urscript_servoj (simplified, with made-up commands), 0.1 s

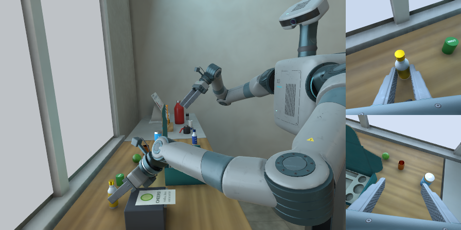R joints 45 64 -18 143 -114 93 47, 534 -328 1084, 69 15 -71, 21 -98 0, 85. L joints 61 44 -72 97 -142 51 44, 792 221 864, 71 -22 -67, -29 -96 0, 29. Torso joints 685. Base. Camera 571 853 1248, 3 -98 -18, -100 -2 -5
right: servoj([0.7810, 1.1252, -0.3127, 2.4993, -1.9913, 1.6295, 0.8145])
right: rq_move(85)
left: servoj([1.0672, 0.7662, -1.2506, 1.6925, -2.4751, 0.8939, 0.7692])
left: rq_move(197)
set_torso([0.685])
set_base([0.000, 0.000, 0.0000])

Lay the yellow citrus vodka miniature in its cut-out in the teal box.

right: servoj([0.8012, 1.1386, -0.3151, 2.4384, -1.9366, 1.6573, 0.8027])
right: rq_move(84)
left: servoj([1.1120, 0.7629, -1.2539, 1.6917, -2.4323, 0.9174, 0.7177])
left: rq_move(209)
set_base([0.000, 0.000, 0.0003])
